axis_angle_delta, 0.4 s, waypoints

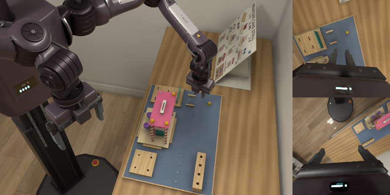R 376 -14 520, 0 0 -100, 0 100 0, 110. L 358 570 154, -4 22 -98, 99 14 -1, 25. Base. Camera 782 -181 1114, -46 45 -76, 72 70 -2

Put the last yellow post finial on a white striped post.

right position: 0.0 0.0 0.0; rotation: -0.04 1.00 -0.07 0.1
left position: 1.6 8.6 -8.5; rotation: 0.49 -0.02 -0.87 8.4
base: 0.0 0.0 0.0
